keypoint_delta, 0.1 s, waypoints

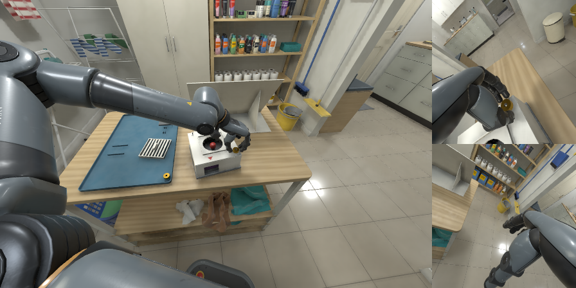R 488 139 134, 0 100 1, 25 -1 97, 96, tips 17 -13 122, 29 106 123, 6 107 125, -18 107 121. L 77 400 374, 0 100 0, -97 0 -25, 26, tips 18 -25 123, 25 -67 124, 6 -68 124, -14 -42 56. Base. Head 15 45. Camera 511, 0 71 70, 100 0 0

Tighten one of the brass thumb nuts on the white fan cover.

R499500501t500500500i500500500m500500500r500500500 L500501499498499492502499510t500501500i500498500m500499500r500501504 B500500501
